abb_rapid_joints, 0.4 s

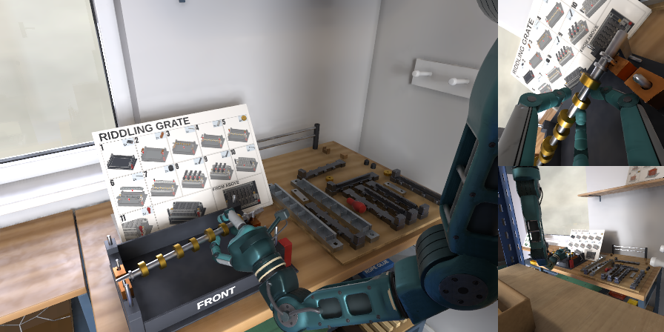R joints -61 -7 66 -145 -67 -37, 399 272 83, 90 37 -23, -19 -14 -97, 36, tips 0 -26 152, 23 13 153, -23 13 153. Torso joints 740. Base. Camera -205 324 562, 87 -15 -46, -18 -98 -1
MoveAbsJ [-61.0,-6.6,65.7,-145.2,-67.3,-36.9], vmax, fine, tool0;
g_MoveTo 35.7;
Set_thumb [0.0,-26.3,152.4];
Set_index [22.7,13.1,152.6];
Set_middle [-22.5,13.0,152.6];
Set_torso [740.5];
Set_base [0.0,0.0,0.0];

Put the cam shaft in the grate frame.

MoveAbsJ [-60.8,-6.6,65.7,-145.3,-67.1,-36.8], vmax, fine, tool0;
g_MoveTo 29.6;
Set_thumb [0.0,-21.3,152.4];
Set_index [17.7,10.1,152.6];
Set_middle [-17.5,10.0,152.6];
